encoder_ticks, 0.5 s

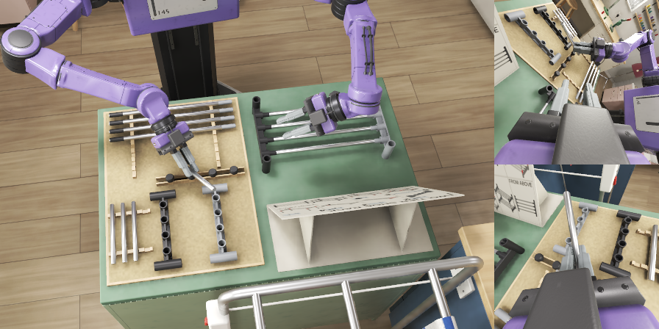R joints 102 43 67 113 -130 -50 86, 604 -77 108, 75 32 -58, 42 -91 5, 11. L joints 92 47 91 65 1 -97 -11, 596 177 216, -10 -88 -47, -78 -22 58, 30. Torso joints 675. Base. Camera 1274 -91 1357, -46 12 -88, 23 97 1
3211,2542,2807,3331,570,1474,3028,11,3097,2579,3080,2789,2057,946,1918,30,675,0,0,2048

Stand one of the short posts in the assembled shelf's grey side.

3167,2529,2839,3380,349,1735,2901,0,3096,2545,3067,2794,2085,1026,1986,30,675,0,0,2048
